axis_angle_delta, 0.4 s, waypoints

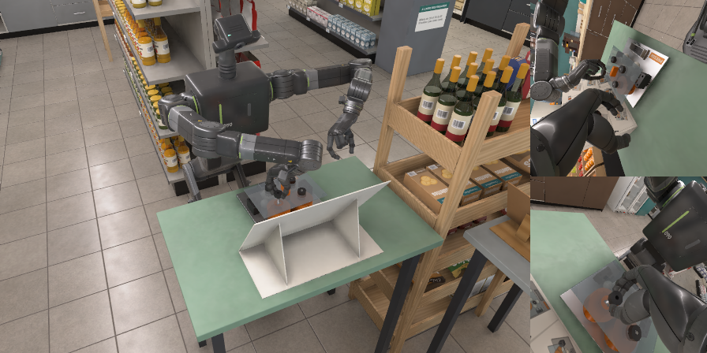R 449 -18 122, 0 0 -100, -94 -34 0, 22, tips 15 29 124, 23 67 125, 6 65 125, -10 43 56, -22 42 51. L 418 258 172, 48 4 -88, 7 99 9, 45, tips 15 -17 124, 24 -76 125, 6 -77 125, -10 -40 66, -21 -39 59. Base. Camera 1319 -508 992, -70 35 -63, 46 89 -1

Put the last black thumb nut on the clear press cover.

right position: -0.1 0.2 -1.1; gripper: 0.7; thumb: 0.0 0.9 -0.2; index: 0.0 -0.4 -0.1; middle: 0.0 -0.5 -0.2; ring: 0.0 0.0 0.0; little: 0.1 -0.1 0.1
left position: 0.0 0.0 0.0; thumb: 0.0 0.0 0.0; index: 0.0 0.0 0.0; middle: 0.0 0.0 0.0; ring: 0.0 0.0 -0.1; little: 0.0 0.0 0.0
